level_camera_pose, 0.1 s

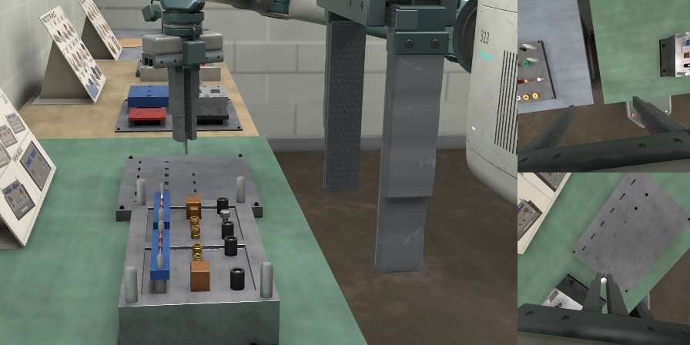R -121 310 1233, 0 100 1, 81 0 59, 12. L 70 158 445, 0 100 0, -12 0 99, 128. Base. Camera 435, 0 29 96, 100 -1 0
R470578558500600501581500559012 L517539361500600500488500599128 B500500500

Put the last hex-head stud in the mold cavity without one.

R474577541500600500581500559000
